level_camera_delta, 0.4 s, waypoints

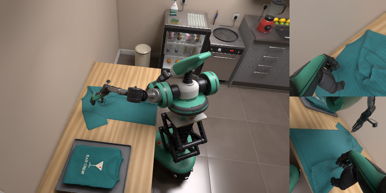R 130 1270 1152, -2 100 5, -94 0 -33, 43, tips 15 18 124, 21 76 125, 4 76 126, -13 76 122, -27 78 110. L -328 1274 1042, 1 100 -1, 100 -1 -8, 43, tips 15 -18 124, 21 -76 125, 4 -76 125, -13 -76 121, -28 -78 109. Base. Camera 1364, 4 75 66, 100 -5 0

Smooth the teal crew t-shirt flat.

R499501500499499500506t500495500i500505500m500505500r500505500l500505500 L500501504500500500506t500505500i500495500m500495500r500495500l500495500 B500500500
